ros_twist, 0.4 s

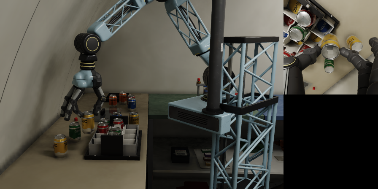R 269 609 1034, 2 3 -100, 15 99 3, 42, tips 0 -35 176, 30 96 175, 0 31 178, -30 94 177. Base. Camera -753 1198 1362, 74 -64 -22, -65 -76 0

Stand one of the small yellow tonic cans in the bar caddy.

twist: {linear: {x: 0.030, y: -0.141, z: -0.018}, angular: {x: -0.01, y: 0.02, z: 0.56}}
gripper: {position: 0.028}
thumb: {thumb_x: 0.000, thumb_y: 0.000, thumb_z: 0.000}
index: {index_x: 0.000, index_y: -0.002, index_z: 0.001}
middle: {middle_x: 0.000, middle_y: 0.000, middle_z: 0.000}
ring: {ring_x: 0.000, ring_y: 0.000, ring_z: 0.000}
cmd_vel: {linear: {x: 0.000, y: 0.000}, angular: {z: 0.000}}
